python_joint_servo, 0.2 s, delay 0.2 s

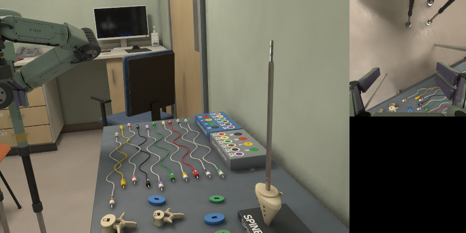R joints -33 112 58 125 54 101 78, 474 -194 981, 0 0 -100, 0 100 0, 120. Torso joints 566. Base. Camera 1300 -823 1221, -39 87 -30, 92 40 -6
arm.servo_j([-0.572, 1.947, 1.013, 2.174, 0.935, 1.769, 1.364])
arm.gripper.move(0.120)
torso.move(0.566)
base.move(0.000, 0.000, 0.000)

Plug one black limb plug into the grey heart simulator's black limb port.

arm.servo_j([-0.570, 1.947, 1.015, 2.173, 0.936, 1.769, 1.365])
base.move(0.018, -0.035, 0.069)
